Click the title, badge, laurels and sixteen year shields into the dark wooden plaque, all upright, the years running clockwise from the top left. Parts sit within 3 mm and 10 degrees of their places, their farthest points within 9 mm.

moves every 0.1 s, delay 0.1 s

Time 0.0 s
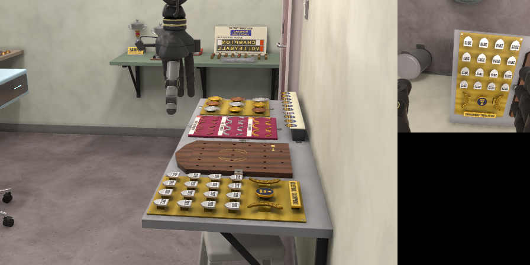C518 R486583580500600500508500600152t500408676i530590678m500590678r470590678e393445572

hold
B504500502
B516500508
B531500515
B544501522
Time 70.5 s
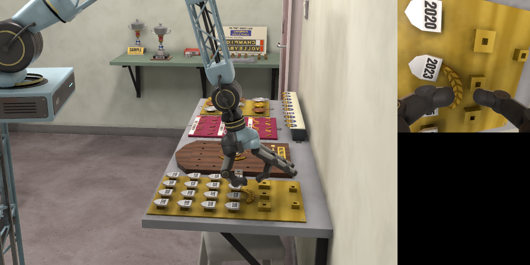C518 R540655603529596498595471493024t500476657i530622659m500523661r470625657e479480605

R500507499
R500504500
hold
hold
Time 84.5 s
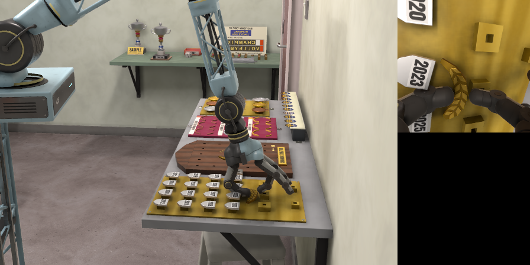C518 R543662602529596498595471494020t500474658i530600674m500518660r470600674e483488603

R500501497500505500500
R499501496500509500500
R499500497t500499501
R500500499500503499500
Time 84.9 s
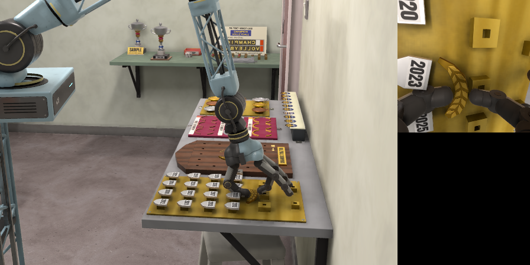C518 R543663601528596496595471485022t500473658i530600674m500517660r470600674e483488606

hold
Rt500501500
Rt500504499i500524483m500499500r500525483
Rt500508499m500495500
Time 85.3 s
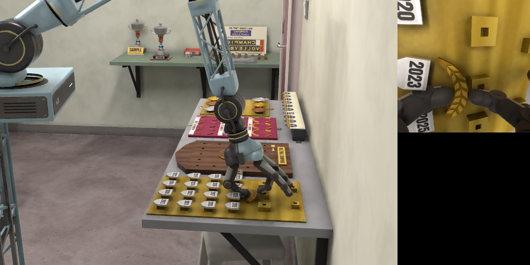C518 R543663601529596496594471484021t500473659i530604672m500517660r470604671e483488606

R500500499
Rm500495500
Rt500500499m500499500
Rt500501499i500498502m500496498r500498502
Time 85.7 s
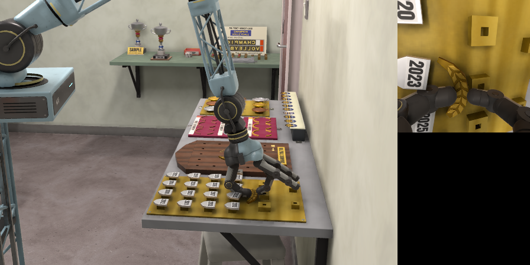C518 R543662600529596496594470484013t500478659i530624657m500514660r470624657e483488606

Rt500502498i500494505m500495497r500493506
Rt500504498i500492506m500494497
Ri500492506r500492506
Ri500492506r500492506
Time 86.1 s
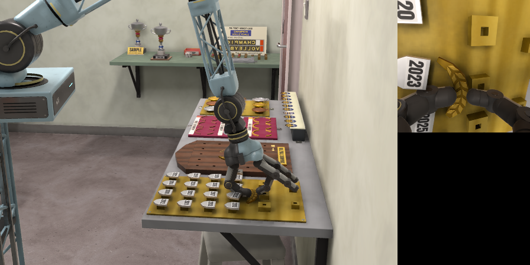C518 R543663600529596496594470484013t500478658i530618662m500514660r470619662e483488606

Ri500493505r500492506
R500499500i500492505r500492505
R500498500i500492505r500492505
R500497500i500493504
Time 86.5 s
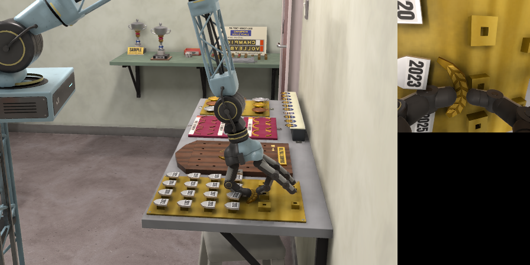C518 R543662600529596496594471484012t500478658i530608669m500514660r470608670e483488606

R501496500t500503499i500495503m500497499r500495503
R501495500i500500501r500499500
R501495500i500503498r500502498
Ri500505498r500505497
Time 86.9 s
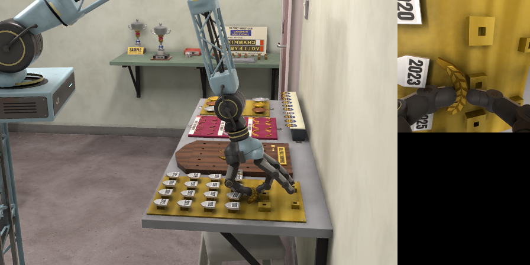C518 R543661600529596496594470484012t500478658i530605671m500514660r470604671e483486606

R500498500i500504498
R500498500
Ri500501499r500502499
Ri500502499r500501500
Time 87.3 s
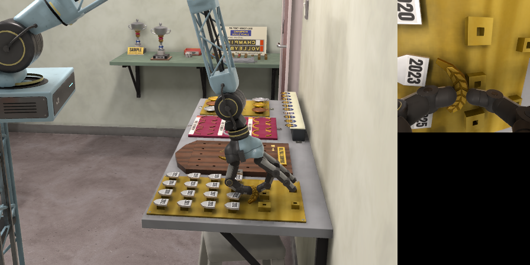C518 R543660600529596496594470484012t500478658i530609669m500514660r470609669e482486606

Rt500504498i500500499m500495498r500499501
R500501500i500498501r500496502
R499503500i500499501m500494497r500497502
R498504501i500494503r500496502
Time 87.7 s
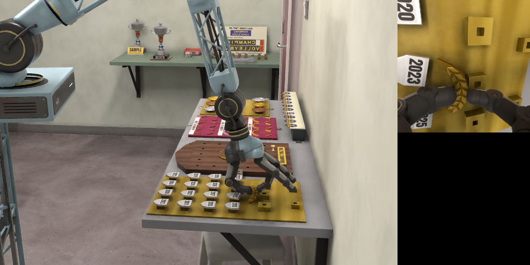C518 R543661600529596496594470484012t500478658i530609669m500514660r470607670e483487606

R498504501i500495503r500495503
R499503501i500499501r500496502
Ri500497501r500496502
R500501500t500502499i500497501m500497499r500499500
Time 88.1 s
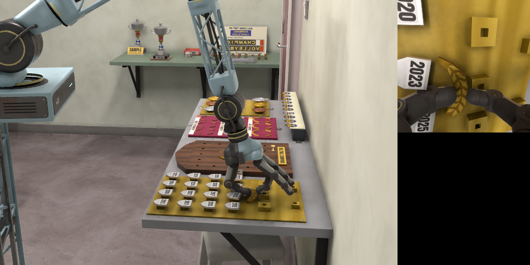C518 R543662601529596496594470484012t500478658i530607671m500514660r470603672e483487606

Rt500501500i500498501m500500501r500502499
Rt500499500i500502499m500501500
hold
Rt500498500m500502500
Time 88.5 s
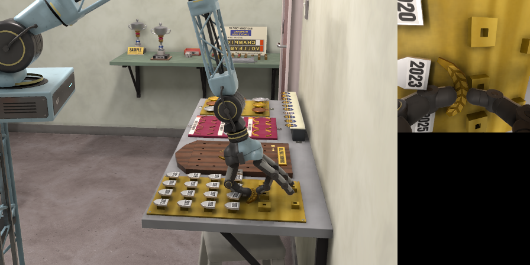C518 R543662601529596496594470484013t500478658i530605672m500514660r470604672e483487606

Rt500497500
Rt500496500m500504500
Rm500503500
Rt500498500
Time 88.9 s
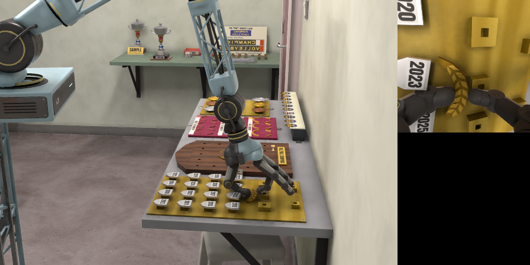C518 R543662601529596496594470484019t500475658i530605672m500517660r470605672e483488606

hold
R499500499499501499500
R498501497499504496500
R498501496499505495500
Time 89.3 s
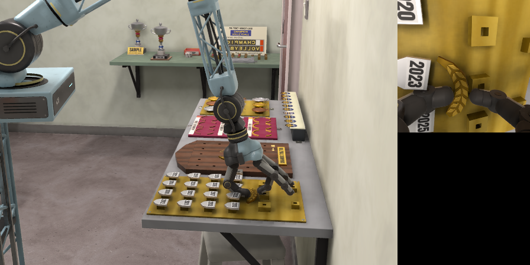C518 R543662600531595494593468482021t500474658i530605672m500518660r470605672e483488607

hold
hold
hold
hold
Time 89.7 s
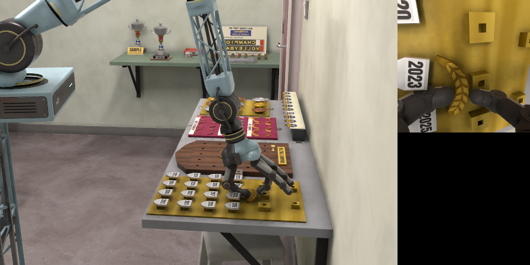C518 R542662600533594493592466480020t500474658i530605672m500518660r470605672e483488608

R501502499t500504500i500520485m500498500r500520485
Rt500507500m500495500
Rm500495500
Rt500505500m500495500
Rt500500499m500498499
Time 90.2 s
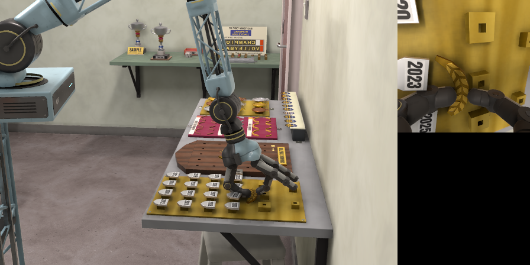C518 R542662600533594493592466480013t500479658i530623658m500515661r470623658e483488608

Rt500502499i500498502m500495497r500498502
Rt500502498i500493506m500494496r500495505
Rt500503499m500494497r500493506
Ri500492506r500492506
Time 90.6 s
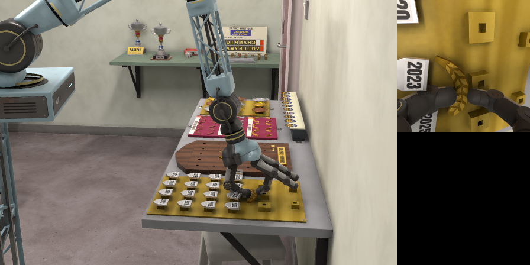C518 R542662600533594493592466480013t500479658i530621660m500514660r470622660e483488609

Ri500492506r500492506
Ri500492506r500492506
Ri500492505r500492505
R501500499i500493504r500493505
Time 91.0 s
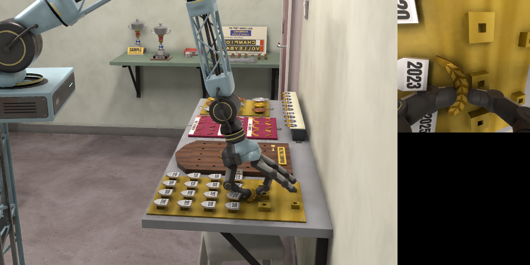C518 R542662600533594493592466480013t500479658i530612667m500514660r470612667e483488609

hold
R501499499i500496502r500495503
R501498499r500498501
R501497499
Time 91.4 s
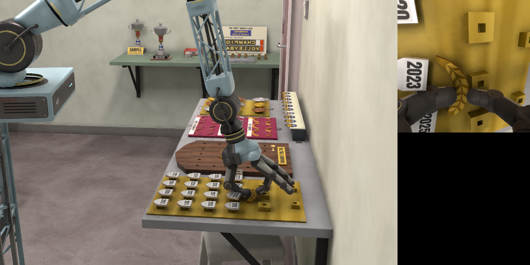C518 R543662600533594493592466480012t500478658i530605671m500514660r470605672e483488609

R501495499t500505498i500497502m500494497r500498501
R501495499i500495503r500496502
R501496499i500494503r500495503
Ri500494503r500495503
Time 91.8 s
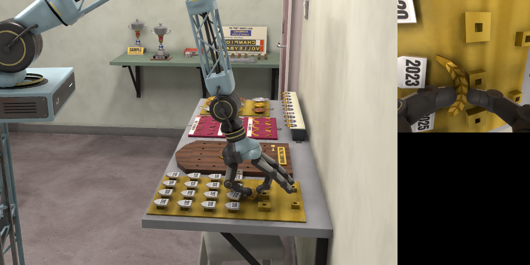C518 R543661599534594493592466480012t500479658i530601673m500514660r470602673e482486608

Ri500495502r500495502
hold
R500498500
R500497500i500499501r500498501
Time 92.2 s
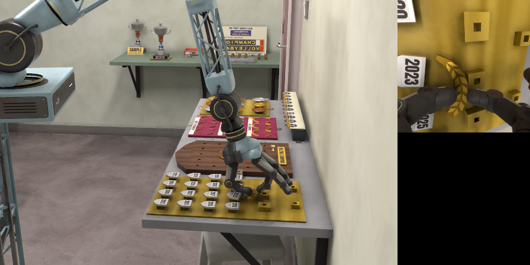C518 R543661599534594493592466480012t500479658i530595676m500514660r470597675e482486608

R500496500
R500495500
R500493500
R500492500
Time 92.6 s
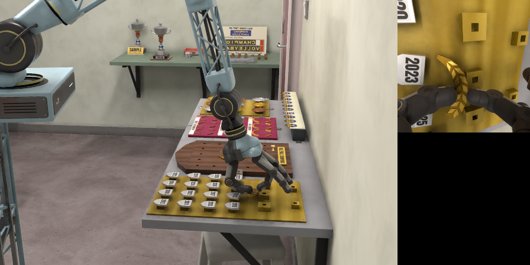C518 R543658599534594493592466480012t500479658i530595676m500514660r470595676e481485608

R500491500
R500491500
R501491500
R500494500
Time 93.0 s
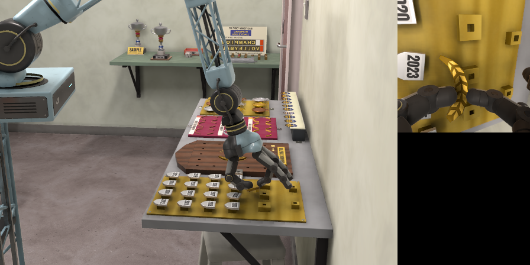C518 R544655599534594493592466480012t500479658i530595676m500514660r470595676e479482609

hold
hold
R500500500
hold
R499503500
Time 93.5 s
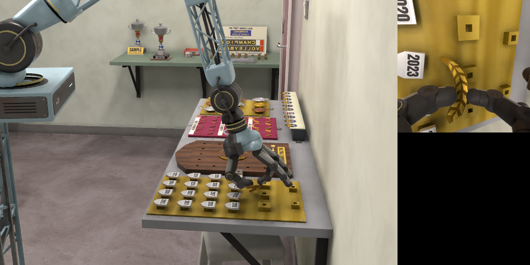C518 R544654599534594493592466480012t500479658i530595676m500514660r470595676e479482609

R499506500
R498510501
R498511501
R498511501
